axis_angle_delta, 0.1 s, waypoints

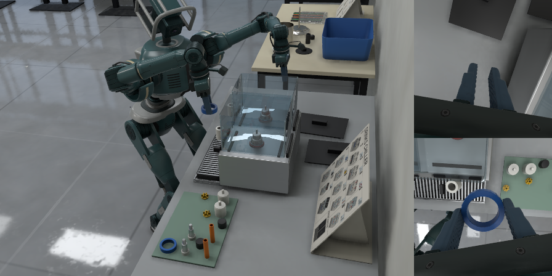R 509 -212 360, 12 11 -99, 72 -69 1, 56. L 432 328 244, 13 4 -99, 49 -87 3, 18. Base. Camera 1569 -1163 1158, -63 55 -55, 69 72 -7

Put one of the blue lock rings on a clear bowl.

right position: 2.0 3.9 1.7; rotation: -0.02 0.02 1.00 6.0; gripper: 4.6
left position: -0.1 0.0 0.0; rotation: -0.48 0.42 -0.77 0.5
